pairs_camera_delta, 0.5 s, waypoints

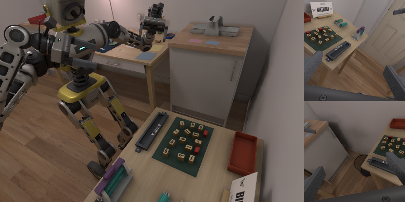R -207 -161 605, 88 13 46, 24 72 -66, 110. L 2 -317 855, -11 87 -47, -99 -14 -3, 110. Base. Camera 605, -8 -77 -64

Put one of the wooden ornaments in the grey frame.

R: position x=-1 y=+1 z=-1 | L: position x=+0 y=+1 z=-1 rotation rx=+0.1 ry=+0.0 rz=+0.0 | base forward=+32 left=-4 turn_left=-13.4
